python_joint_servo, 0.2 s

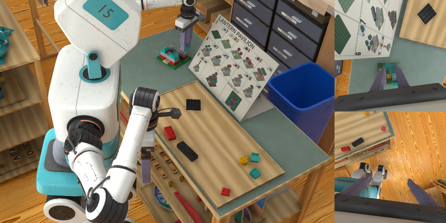R joints 134 68 -84 132 -45 111 -107, 239 -260 1063, 0 0 -100, 0 -100 0, 128. L joints 79 80 -73 75 87 -95 -44, 417 588 867, 0 -1 -100, -63 -78 1, 30. Torso joints 283. Base. Camera 251 -1136 2146, 4 71 -70, 100 -2 3
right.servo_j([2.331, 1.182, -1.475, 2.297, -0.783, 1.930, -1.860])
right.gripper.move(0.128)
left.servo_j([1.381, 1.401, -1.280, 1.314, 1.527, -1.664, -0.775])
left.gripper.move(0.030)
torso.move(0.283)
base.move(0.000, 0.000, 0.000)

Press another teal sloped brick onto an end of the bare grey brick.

right.servo_j([2.333, 1.179, -1.473, 2.291, -0.780, 1.935, -1.860])
left.servo_j([1.452, 1.373, -1.375, 1.136, 1.517, -1.636, -1.001])
left.gripper.move(0.000)
torso.move(0.281)
